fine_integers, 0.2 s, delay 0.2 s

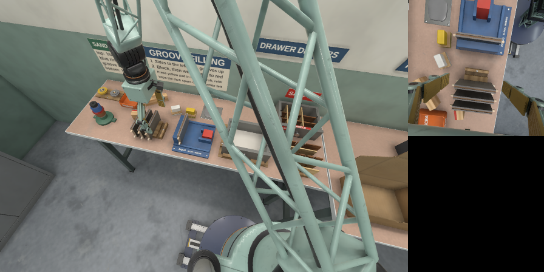R 484 574 117, 0 -3 -100, -100 0 0, 156. Camera 47 227 760, 51 12 -85, 23 -97 0
48381,57374,11733,22062,-22100,271,15557

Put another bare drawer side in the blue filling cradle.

48193,59632,11732,22212,-22251,-6,15557
